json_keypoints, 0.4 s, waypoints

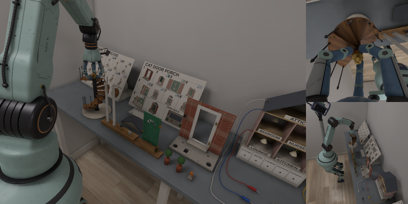R 383 245 1029, 0 0 -100, -66 -75 0, 26, tips 0 -20 145, 19 2 145, -16 18 145. Base. Camera -146 -475 1418, 72 45 -52, 58 -81 10
{"arm": {"points": [382.7, 245.2, 1148.8, 398.4, 262.9, 1028.9, 367.9, 228.0, 1028.7], "thumb": [0.0, -19.5, 145.4], "index": [19.3, 2.3, 144.9], "middle": [-16.3, 18.3, 145.2]}, "base": [0.0, 0.0, 0.000]}

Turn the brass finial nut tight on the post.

{"arm": {"points": [382.8, 245.1, 1148.9, 394.2, 267.9, 1029.0, 372.1, 223.1, 1028.8], "thumb": [0.0, -23.3, 146.4], "index": [20.9, 9.8, 145.8], "middle": [-18.8, 13.8, 146.2]}, "base": [0.1, -0.1, 0.000]}
